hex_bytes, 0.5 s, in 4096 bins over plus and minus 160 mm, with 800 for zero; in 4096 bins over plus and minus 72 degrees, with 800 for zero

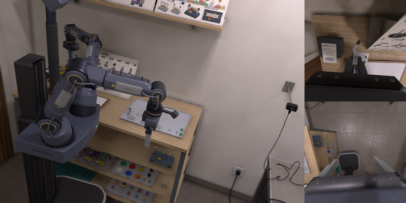R 91 776 976, 0 100 0, -23 0 -97, 110. L -502 930 2022, 0 100 0, 93 0 -38, 14. Base. Camera 1136, 7 52 85, 99 -13 0

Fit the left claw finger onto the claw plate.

8048018028008008000007FF807807800800800FEE800800800
